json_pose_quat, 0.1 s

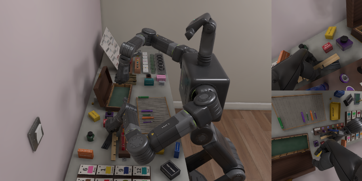R 435 -205 250, 57 -46 -68, -35 61 -71, 6, tips 15 31 124, 15 62 125, 7 44 74, -10 40 66, -22 39 60. L 444 1 24, -9 -20 -97, -99 -3 10, 5, tips 16 -35 123, 15 -64 124, 7 -45 63, -10 -41 57, -22 -42 51. Base. Camera 310 999 980, 1 -83 -56, -100 -2 2
{"right": {"position": [0.435, -0.205, 0.250], "rotation": [0.215, -0.286, 0.871, -0.335], "gripper": 0.006, "thumb": [0.015, 0.031, 0.124], "index": [0.015, 0.062, 0.125], "middle": [0.007, 0.044, 0.074], "ring": [-0.010, 0.040, 0.066], "little": [-0.022, 0.039, 0.060]}, "left": {"position": [0.444, 0.001, 0.024], "rotation": [0.107, 0.718, -0.687, 0.038], "gripper": 0.005, "thumb": [0.016, -0.035, 0.123], "index": [0.015, -0.064, 0.124], "middle": [0.007, -0.045, 0.063], "ring": [-0.010, -0.041, 0.057], "little": [-0.022, -0.042, 0.051]}, "base": [0.000, 0.000, 0.000]}

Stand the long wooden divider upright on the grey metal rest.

{"right": {"thumb": [0.015, 0.032, 0.124], "index": [0.015, 0.063, 0.125], "middle": [0.006, 0.043, 0.074], "little": [-0.021, 0.039, 0.060]}, "left": {"position": [0.443, 0.001, 0.023], "rotation": [0.107, 0.718, -0.687, 0.037], "gripper": 0.011, "thumb": [0.016, -0.029, 0.124], "index": [0.015, -0.065, 0.124], "ring": [-0.010, -0.042, 0.057], "little": [-0.021, -0.041, 0.051]}}
